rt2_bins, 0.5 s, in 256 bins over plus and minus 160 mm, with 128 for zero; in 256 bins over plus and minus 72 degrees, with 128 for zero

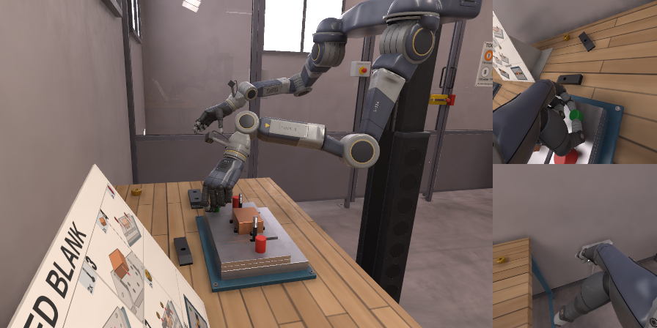R 519 -331 987, 35 51 -79, 82 -57 0, 96, tips 15 -12 123, 21 106 124, 4 106 125, -13 107 122, -28 104 102. L 569 202 869, 1 0 -100, -70 -71 0, 6, tips 17 -31 106, 19 -61 109, 6 -45 63, -10 -43 56, -22 -42 51. Base. Camera 692 967 1212, -24 -93 -27, -97 24 3

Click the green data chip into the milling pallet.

0 128 128 128 128 128 128 0 128 128 128 128 128 128 128 128 128 128 128 128 128 128 128 128 128 122 128 128 128 255 128 128 128 128 128 128 128 128 128 128 128 128 128 128 128 128 128 128
